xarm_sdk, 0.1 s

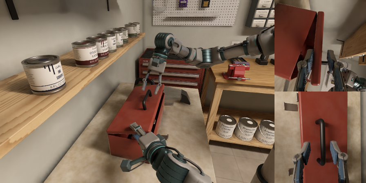R 563 -131 234, 24 34 -91, 97 -10 22, 46. L 595 71 164, 57 -80 -20, 25 -6 97, 32. Camera 510 508 570, 15 -87 -48, -99 -16 -2
right.set_servo_cartesian([562.6, -131.0, 234.0, 166.7, -20.7, 88.7])
right.set_gripper_position(403)
left.set_servo_cartesian([594.8, 70.6, 164.4, 101.4, 9.4, 37.7])
left.set_gripper_position(281)

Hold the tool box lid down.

right.set_servo_cartesian([564.9, -127.1, 226.4, 166.7, -20.8, 88.7])
left.set_servo_cartesian([594.5, 70.2, 165.3, 101.5, 9.5, 37.7])
left.set_gripper_position(274)
